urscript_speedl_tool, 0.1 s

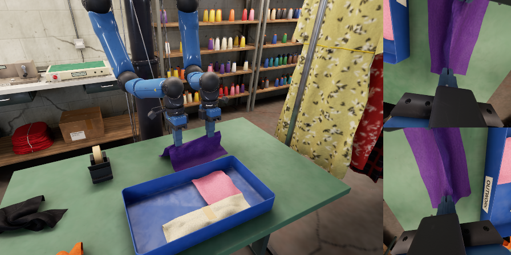R -59 464 708, 4 100 -9, 45 -10 -89, 2. L 75 464 773, 4 100 -9, -45 9 89, 2. Base. Camera 548, 0 49 87, 100 1 0

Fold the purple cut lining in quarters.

speedl(in_tool([-0.018, 0.035, -0.072, -0.16, 0.02, 0.04]), a=5) # right
rq_move(247) # right
speedl(in_tool([0.013, -0.033, -0.070, 0.16, -0.02, 0.00]), a=5) # left
rq_move(247) # left
set_base([0.000, 0.000, 0.00])
